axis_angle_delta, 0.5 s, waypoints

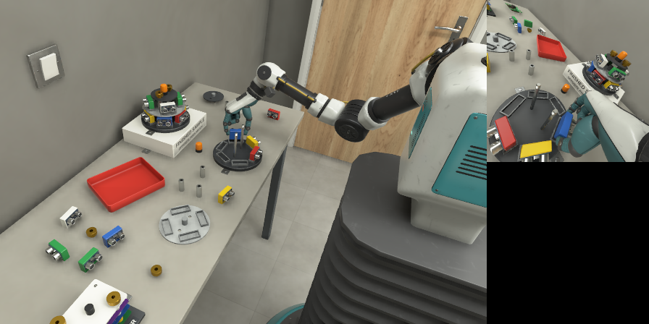R 546 -328 59, -8 15 -98, 87 49 0, 28, tips 15 17 124, 15 75 125, 6 45 63, -10 42 56, -22 42 51. Base. Camera 187 616 737, 25 -74 -63, -92 -38 7

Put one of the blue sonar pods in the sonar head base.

position: 0.0 0.4 -0.5; rotation: -1.00 -0.08 0.02 8.8; gripper: 1.3; thumb: 0.0 1.2 -0.2; index: 0.1 -1.2 -0.2; middle: 0.0 -0.1 0.0; ring: 0.0 -0.1 0.1; little: 0.0 0.0 0.0
base: 0.0 0.0 0.0
